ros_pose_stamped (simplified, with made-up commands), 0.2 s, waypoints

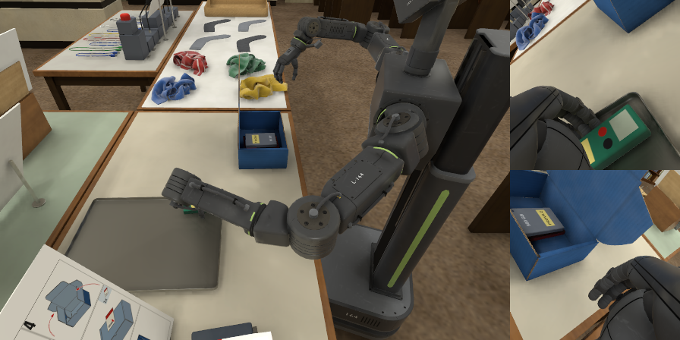R 446 -264 157, -7 5 -100, 71 71 -1, 44, tips 13 11 104, 18 68 105, 3 68 105, -11 69 102, -23 70 92. L 531 349 18, -7 -5 -100, -48 88 -1, 50, tips 13 -7 105, 18 -70 105, 4 -69 105, -11 -69 102, -23 -69 92. Base. Camera 210 841 642, 24 -72 -65, -95 -32 1
right_pose: {position: {x: 0.4463, y: -0.2641, z: 0.1568}, orientation: {x: -0.382, y: -0.923, z: -0.009, w: 0.042}}
right_gripper: {position: 0.0445}
right_thumb: {thumb_x: 0.0126, thumb_y: 0.0110, thumb_z: 0.1042}
right_index: {index_x: 0.0176, index_y: 0.0681, index_z: 0.1053}
right_middle: {middle_x: 0.0032, middle_y: 0.0679, middle_z: 0.1050}
right_ring: {ring_x: -0.0106, ring_y: 0.0689, ring_z: 0.1017}
right_little: {little_x: -0.0231, little_y: 0.0702, little_z: 0.0916}
left_pose: {position: {x: 0.5309, y: 0.3487, z: 0.0185}, orientation: {x: 0.246, y: -0.968, z: 0.017, w: 0.042}}
left_gripper: {position: 0.0495}
left_thumb: {thumb_x: 0.0126, thumb_y: -0.0073, thumb_z: 0.1048}
left_index: {index_x: 0.0176, index_y: -0.0696, index_z: 0.1055}
left_middle: {middle_x: 0.0038, middle_y: -0.0693, middle_z: 0.1052}
left_ring: {ring_x: -0.0105, ring_y: -0.0693, ring_z: 0.1022}
left_little: {little_x: -0.0230, little_y: -0.0694, little_z: 0.0915}
base: {forward: 0.0000, left: 0.0000, turn_left: 0.000}

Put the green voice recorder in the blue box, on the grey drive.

right_pose: {position: {x: 0.4464, y: -0.2640, z: 0.1568}, orientation: {x: -0.382, y: -0.923, z: -0.010, w: 0.042}}
right_gripper: {position: 0.0446}
right_thumb: {thumb_x: 0.0126, thumb_y: 0.0102, thumb_z: 0.1044}
right_index: {index_x: 0.0177, index_y: 0.0687, index_z: 0.1054}
right_middle: {middle_x: 0.0032, middle_y: 0.0678, middle_z: 0.1049}
right_ring: {ring_x: -0.0107, ring_y: 0.0693, ring_z: 0.1018}
right_little: {little_x: -0.0231, little_y: 0.0703, little_z: 0.0916}
left_pose: {position: {x: 0.5309, y: 0.3488, z: 0.0185}, orientation: {x: 0.246, y: -0.968, z: 0.017, w: 0.042}}
left_gripper: {position: 0.0424}
left_thumb: {thumb_x: 0.0126, thumb_y: -0.0097, thumb_z: 0.1048}
left_index: {index_x: 0.0176, index_y: -0.0645, index_z: 0.1055}
left_middle: {middle_x: 0.0037, middle_y: -0.0642, middle_z: 0.1052}
left_ring: {ring_x: -0.0105, ring_y: -0.0643, ring_z: 0.1022}
left_little: {little_x: -0.0230, little_y: -0.0633, little_z: 0.0915}
base: {forward: 0.0000, left: -0.0001, turn_left: 0.000}
